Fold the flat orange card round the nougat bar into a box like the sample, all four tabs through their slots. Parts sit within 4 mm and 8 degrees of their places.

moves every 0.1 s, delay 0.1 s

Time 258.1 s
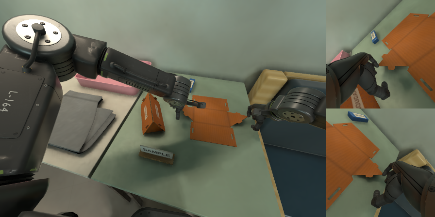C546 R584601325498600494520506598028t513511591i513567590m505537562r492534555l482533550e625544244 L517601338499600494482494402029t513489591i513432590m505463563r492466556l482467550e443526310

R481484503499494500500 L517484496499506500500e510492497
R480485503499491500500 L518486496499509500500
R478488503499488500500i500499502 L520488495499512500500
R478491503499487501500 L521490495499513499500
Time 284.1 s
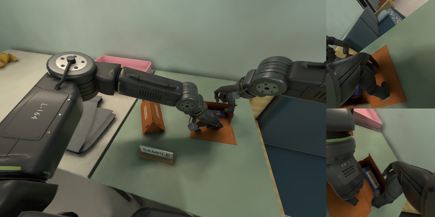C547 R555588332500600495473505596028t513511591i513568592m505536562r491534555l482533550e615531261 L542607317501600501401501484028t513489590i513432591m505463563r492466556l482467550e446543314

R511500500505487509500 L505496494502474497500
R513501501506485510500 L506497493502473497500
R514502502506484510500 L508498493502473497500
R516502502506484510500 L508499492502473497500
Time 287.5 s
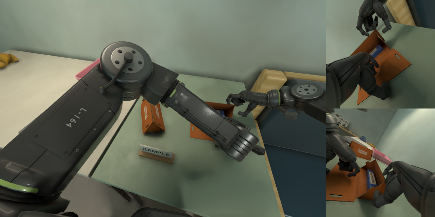C546 R569594336453588507427457552029t513511591i513569591m505537563r491534555l482533550e624557252 L550609315502599514483514403029t513489591i513432591m505463563r492466556l482467550e480537307

L499499501
L500495502
Ri499495504 L500491503
L500486504
L500482505
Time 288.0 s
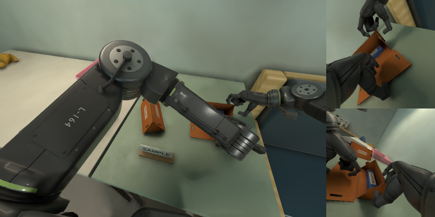C546 R569594336453588507427456552029t513511591i513569591m505537563r491534555l482533550e624557252 L550607315502599514483514403029t513490591i513432591m505463563r492466556l482467550e479536307

Ri499495503 L500479507
L501477510
Ri499494503 L502476514t501498499
L503475517
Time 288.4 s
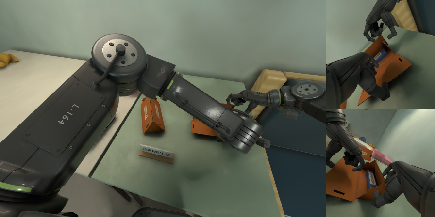C546 R569594336452588507427456552029t513511591i513569592m505537563r491534555l482533550e624557252 L551601317502599514483514403030t513491591i513432591m505463563r492466556l482467550e477533307

Ri499494502 L503475521t500497499
L504476525t501496499
L504479529e493501503
L504483531t501496499
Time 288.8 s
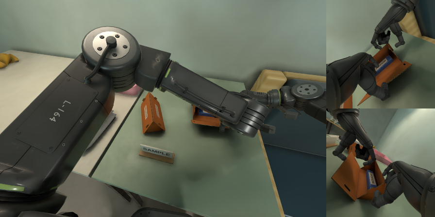C546 R569594336453588507427456552029t513511591i513569592m505537563r491534555l482533550e624557252 L552593323502599514483514403029t513489591i513432591m505463563r492466556l482467550e475530307

Ri500493502 L504489532
Ri500493501 L504494532500500500500e498512505
L504500529497500500500e499517506
L504505526493500501500t501501500e500521506
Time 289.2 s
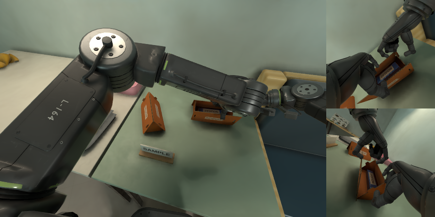C546 R569594336453588507427456552028t513511591i513569591m505537563r491534555l482533550e624557252 L554588333502599512483512402025t513486589i513432591m505463563r492466556l482467550e474533309

Ri500493501 L503510521491500501500
L502514517491500501500t500503501
L501518513493500501500t500504501
L500520509495500501500t500502502i500503500
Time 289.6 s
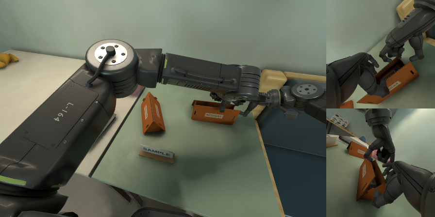C546 R569594336453588507427456552029t513511591i513569591m505537563r491534555l482533550e624557252 L555589338501600502483502402022t513483589i513432591m505463563r492466556l482467550e474537310

Ri500492502 L500520505497500501500i500502500r500500499l500500499
L499518501t501502502i501505499m500500498r500500498l500500498
Lt501501502i502509498m500500497r500500497
R498507500 L499508500i501508498l501500498
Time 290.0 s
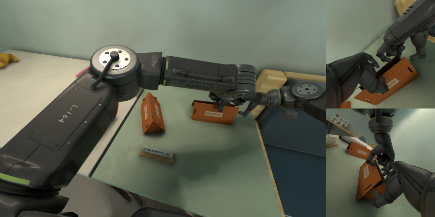C546 R569594336452588507427456552029t513511591i513569591m505537563r491534555l482533550e624557252 L554593338500600500483500402019t514482590i514437591m505463561r492466554l482467549e475540310

R498501499 L500501501m500500497r500500498l501500498
R499493499498500498500 L500501501t499500500i500503500m500500497r500500498
R499483499499501495500i500492501 L500500502r500500498l500500498
R502474497500503493500 L500500502m500500498r500499498
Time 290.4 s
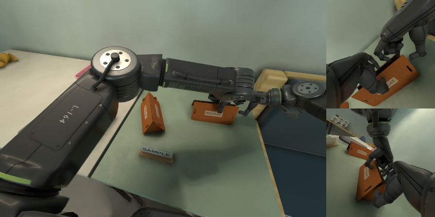C547 R569592335455589506426459553025t513511591i513562593m505537563r491534555l482533550e624556251 L554594338500600500483500402016t513481590i514440590m506463557r492466551l482467547e474540309

R511466491502505491500i499499499 L500499503t500497499i500503500l500499499
R523464485502506490500i499505499 L499499503t501496499i500504500
R536467479503506490500i499507499 L499500503t501495499
R544471476502506490500 L500501503i501504499
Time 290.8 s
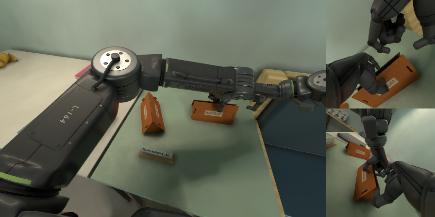C547 R575583332463592510425464556027t513511591i513565592m505537563r491534555l482533550e626552244 L555594339500600500483500402013t514479590i514442591m506463557r492466550l482466546e474540309

R544475475502505490500 L500503502
R539479477502505490500 L500504502
R531484482502505490500 L499504501t500498500i500502500
R523488487503506490500 L499504501
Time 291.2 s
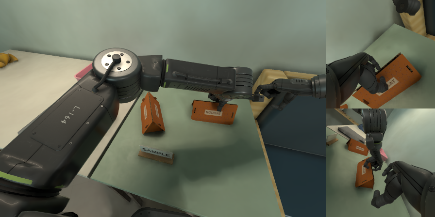C547 R589575325475596515426471560028t513511591i513568592m505537563r491534555l482533550e627551235 L555595340500600500483500402010t514476589i515444590m506463557r492466550l482466546e475541309

R514493492 Lt500498500
Li500502501m500500501
Lt501497500
hold
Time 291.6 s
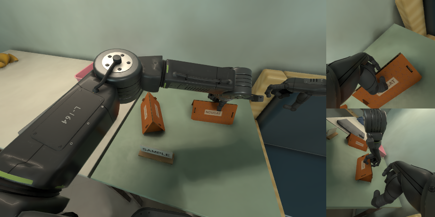C546 R592574324480596517426473562028t513511591i513568592m505537563r491534555l482533550e628551232 L555595340500600500483500402009t514476589i515445590m506463557r492466550l482466546e475541309

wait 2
L499500499t500499500i500501500
L499497499t500501500i500501500
L499492499500502500500i500499500
L498486499500504500500
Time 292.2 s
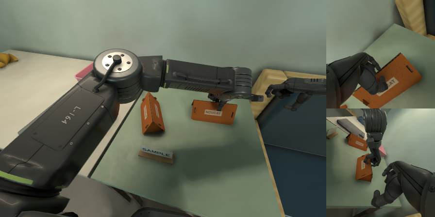C547 R592574324480596517426474562028t513511591i513568592m505537563r491534555l482533550e628551231 L555595340500600500483500402009t514476590i515445590m506463557r492466550l482466546e475541309

L495476498500506500500t500504500i500496500m500500501r500500501l500500501
L491468498500507500500t500504501m500500503r500501502
L477466497500507500500t499507501i499493501m500500504r500501504e473479504
L462468496500507500500t500503501i499497501l500500501e459466502
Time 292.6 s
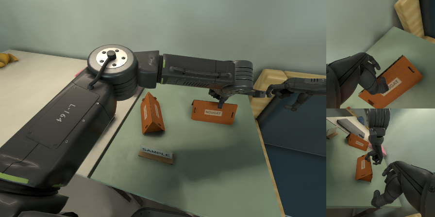C547 R591574324480596517426474562028t513511591i513568592m505537563r491534555l482533550e628551231 L553588340500600500477500403015t514480590i515442590m505463559r492466552l482466547e470537310

L447474496500507500500t500506500i499494501m500500502r500500503l500500501e446458499
L436479495500507500500t500503500i500497500l500500501e437461497
L432482494499507500500t498506500i499494500l500500501e433465493
L431484494499507500500t499502500i499498500l500501502e432471490
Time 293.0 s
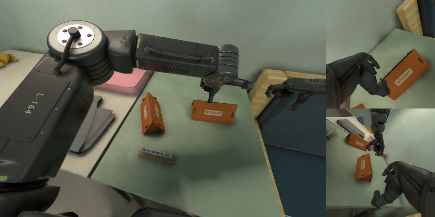C547 R592574324480596517426473562028t513511591i513568592m505537563r491534555l482533550e628551231 L538580339500600501469501405023t514486590i514436591m505463562r492466555l482466548e452525309

R499499499 L436486494499507501500t499505501i499495501e436479488
L442488494499507501500t500503500i499497500e442488488
L453491495499507501500t500505503i499495503
L463493496499506500500i500497502
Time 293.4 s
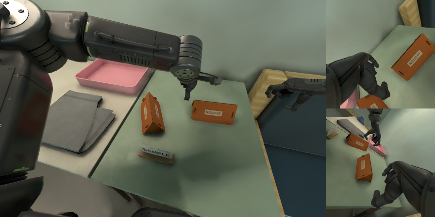C547 R592574323480596517426473562028t513511591i513568592m505537563r491534555l482533550e628551231 L518575337500600501461501408031t513491591i513430592m505463562r492466555l482467549e434519306

L476496497499505500500t501503502
Lt500501500
hold
hold
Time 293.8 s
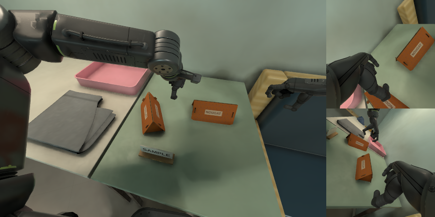C547 R592574323480596517426474562028t513511591i513568592m505537563r491534555l482533550e628551231 L513574337501600500458500409035t513493593i513428594m505463562r492466555l482467549e427520304

hold
hold
hold
hold
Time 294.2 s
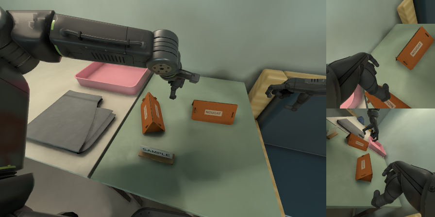C547 R592574323480596517426474562028t513511591i513568592m505537563r491534555l482533550e628551231 L512574337500600500457500409034t513493593i513428594m505463562r492466555l482467549e427520304

hold
hold
hold
hold
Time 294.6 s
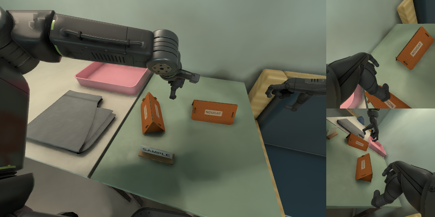C547 R592574323480596517426474562028t513511591i513568592m505537563r491534555l482533550e628551231 L512574337500600500457500409034t513493593i513428594m505463562r492466555l482467549e427520304

done
